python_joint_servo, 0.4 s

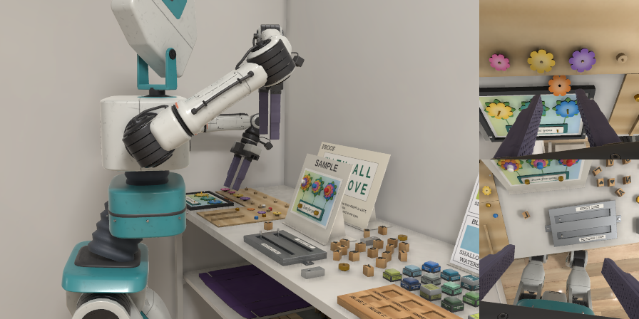R joints 122 6 -83 82 -59 103 -99, 371 31 304, 0 0 -100, 0 -100 0, 128. L joints 67 74 -65 73 91 -115 23, 343 531 56, -40 -15 -91, 40 -91 -3, 49. Torso joints 298. Base. Camera 60 -1370 448, 16 98 -15, 99 -16 0
right.servo_j([2.137, 0.103, -1.456, 1.426, -1.025, 1.798, -1.720])
right.gripper.move(0.128)
left.servo_j([1.177, 1.295, -1.133, 1.268, 1.597, -2.011, 0.404])
left.gripper.move(0.049)
torso.move(0.298)
base.move(0.000, 0.000, 0.000)

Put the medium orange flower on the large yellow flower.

right.servo_j([2.138, 0.102, -1.455, 1.422, -1.024, 1.801, -1.722])
left.servo_j([1.300, 1.268, -1.299, 1.240, 1.615, -2.004, 0.278])
torso.move(0.297)
